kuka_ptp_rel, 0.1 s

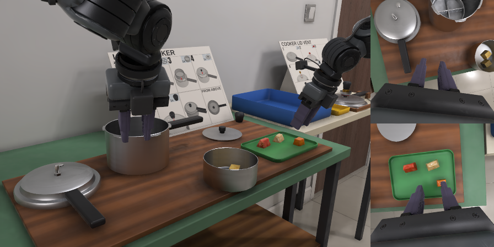R joints -15 66 -67 117 22 -43 -120, 190 -295 894, 39 3 -92, 8 -100 0, 38. L joints 34 69 -121 132 34 -51 -128, 194 228 976, 40 -15 -90, -35 -94 0, 28. Torso joints 651. Base. Camera -297 503 1172, 75 -59 -31, -62 -79 1

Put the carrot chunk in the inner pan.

R: PTP_REL {A1 -0.22, A2 0.57, A3 0.10, A4 -0.37, A5 0.34, A6 0.67, A7 0.67}
